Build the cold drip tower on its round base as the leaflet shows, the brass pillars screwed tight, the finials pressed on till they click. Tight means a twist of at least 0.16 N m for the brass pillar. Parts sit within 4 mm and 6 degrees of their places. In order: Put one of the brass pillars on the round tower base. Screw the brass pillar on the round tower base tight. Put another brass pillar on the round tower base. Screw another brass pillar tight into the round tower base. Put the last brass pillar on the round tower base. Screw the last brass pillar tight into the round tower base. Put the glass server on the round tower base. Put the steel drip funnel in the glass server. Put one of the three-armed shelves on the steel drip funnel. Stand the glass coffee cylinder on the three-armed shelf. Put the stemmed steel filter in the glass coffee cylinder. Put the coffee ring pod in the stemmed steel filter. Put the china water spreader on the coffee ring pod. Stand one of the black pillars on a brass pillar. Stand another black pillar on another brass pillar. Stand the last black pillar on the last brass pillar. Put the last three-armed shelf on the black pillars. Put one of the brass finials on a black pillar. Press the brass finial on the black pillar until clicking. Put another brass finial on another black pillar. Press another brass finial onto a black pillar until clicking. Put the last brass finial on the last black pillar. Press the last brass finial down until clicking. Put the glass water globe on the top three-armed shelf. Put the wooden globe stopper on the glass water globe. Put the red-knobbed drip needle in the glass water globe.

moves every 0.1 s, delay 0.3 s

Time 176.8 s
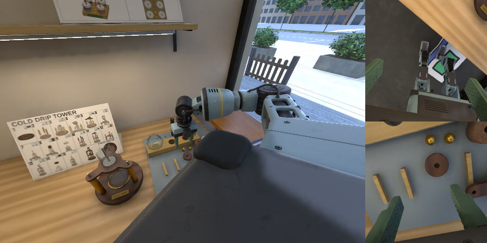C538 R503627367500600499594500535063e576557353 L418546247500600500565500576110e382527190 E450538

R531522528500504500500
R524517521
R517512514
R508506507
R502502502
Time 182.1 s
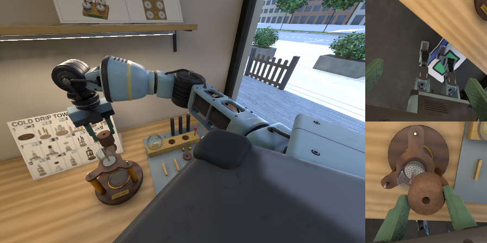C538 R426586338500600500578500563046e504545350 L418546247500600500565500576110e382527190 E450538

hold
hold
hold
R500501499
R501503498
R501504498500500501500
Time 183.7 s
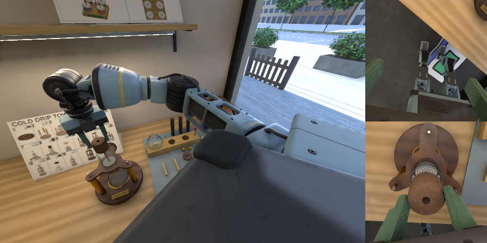C538 R423592335499600500577501563046e499547347 L418546247500600500565500576110e382527190 E450538

R500505500
R500505500
R500505500
R500505500
R500505500
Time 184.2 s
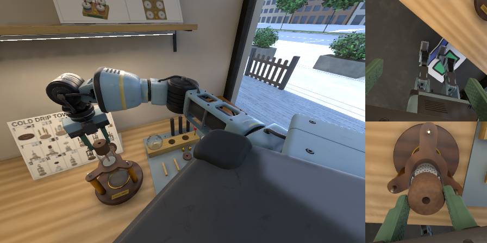C538 R423594335499600500577501563046e499548347 L418546247500600500565500576110e382527190 E450538

R500505500
R500505500
R500505500
R500505500
R500505500
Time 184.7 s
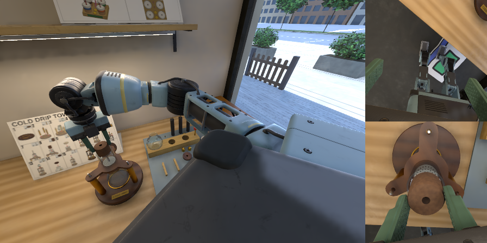C538 R423597335499600500577501563046e499550348 L418546247500600500565500576110e382527190 E450538

R500505500
R500505500
R500505500
R500505500
R500505500
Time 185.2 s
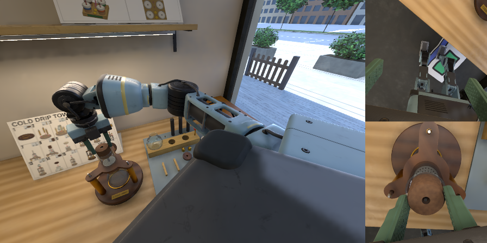C538 R423600335499600500577501563046e499551348 L418546247500600500565500576110e382527190 E450538

R500504500
R500503500
hold
hold
hold
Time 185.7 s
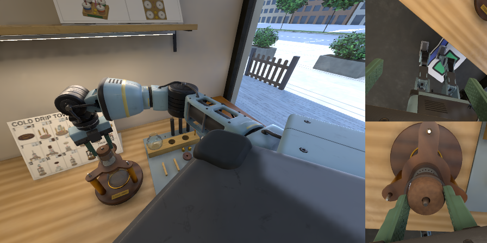C538 R423603335499600500577501563046e499553348 L418546247500600500565500576110e382527190 E450538

R500500500500500500515
hold
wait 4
R500496500
R500490500
R503481501500501500500
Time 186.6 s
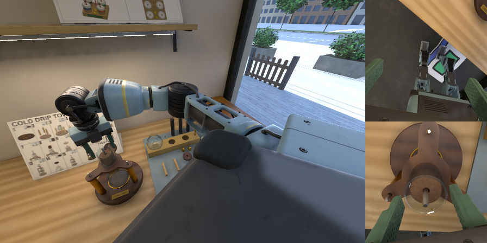C538 R423603335499600500577501563061e499553348 L418546247500600500565500576110e382527190 E450538

R509473504500503500500
R518470509500507500500
R528473514500511500500
R536481519500514499512
R543489522500516499500
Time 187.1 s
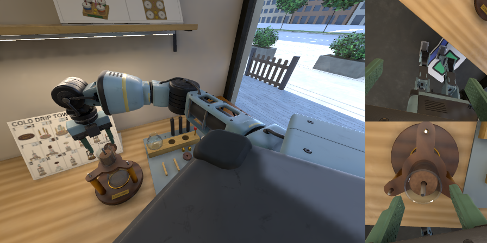C538 R424595336499600500579501562061e501549349 L418546247500600500565500576110e382527190 E450538

R547496524500518500500
R549503525500518500500
R549508525500518499500e550502511
R548510524500517499500
R548511524500517500500
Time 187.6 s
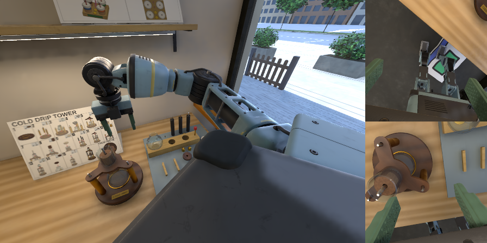C538 R445586347499600500593501538073e520546357 L418546247500600500565500576110e382527190 E450538

R547513524500518500500
R547515524500518500500
R547515523499517499500
R547516523499517499500
R547517523500517500500
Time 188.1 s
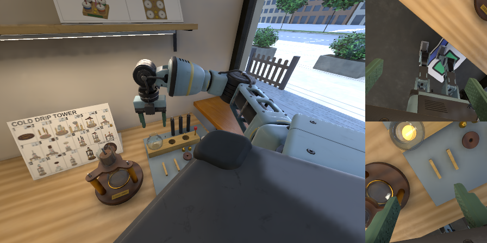C538 R472591360499600501600501504073e549549360 L418546247500600500565500576110e382527190 E450538

R547517523500518500500
R546517523500518500500
R545519523500518500500
R545520524500517500500
R544522524500517499500
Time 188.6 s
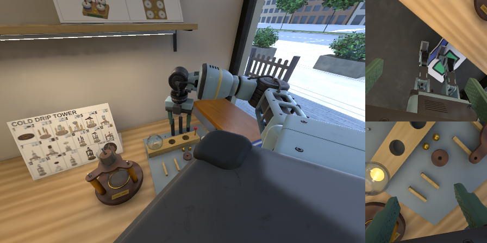C538 R498600373500600500596500471073e574551354 L418546247500600500565500576110e382527190 E450538

R543524524500518499500
R539527524501518500500
R535531524501517500500
R528536522500516500500
R519540519500516500500
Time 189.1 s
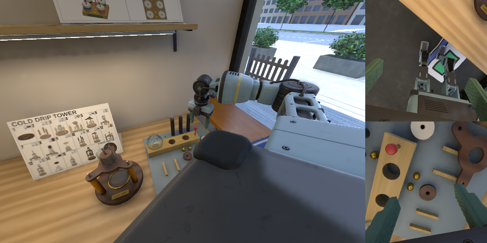C538 R523612386500600500580500441073e589551346 L418546247500600500565500576110e382527190 E450538

R509543515501515500500
R499544511501512500500
R493539508500508500500
R491530504500504500500e483508509
R493518502
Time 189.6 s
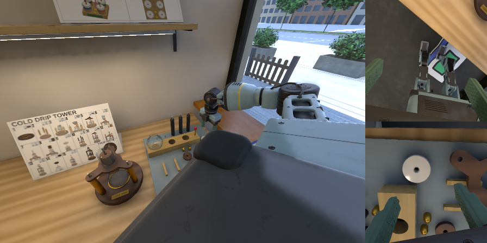C538 R537633397500600500558500419073e590553346 L418546247500600500565500576110e382527190 E450538

R496506501
hold
hold
hold
R504509503
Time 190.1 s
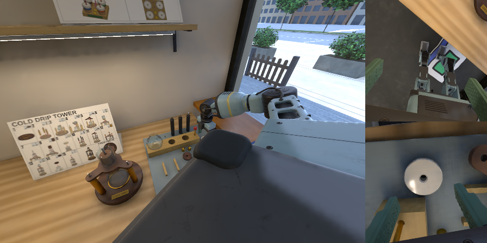C538 R533647399501600500552500414073e582558350 L418546247500600500565500576110e382527190 E450538

R508519506501500500500
R508521505
R505517503
R502511502
R500505501
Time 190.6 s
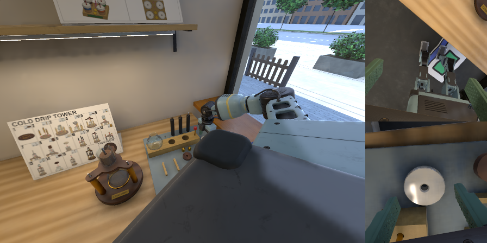C538 R536652401501600501552501415073e581559350 L418546247500600500565500576110e382527190 E450538

hold
hold
R500500500500500500475
hold
hold
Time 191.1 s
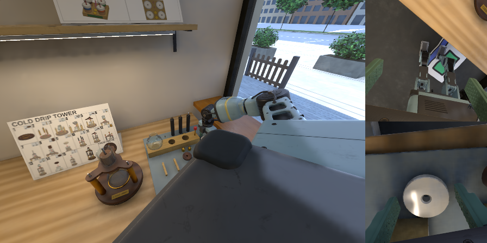C538 R536656402500600501552501415073e579561351 L418546247500600500565500576110e382527190 E450538

R500501500
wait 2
R500498500
R500494499500499500500
R501481495500497500500
R501469489499495500500
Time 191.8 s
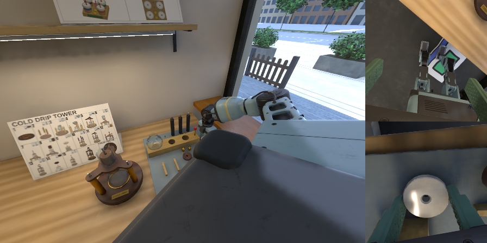C538 R536656402500600501552501415056e579561351 L418546247500600500565500576110e382527190 E450538

R497463480499490500500
R492462471499484500500
R484463467500482500500
R476466467500481500500
R469470467499481499500
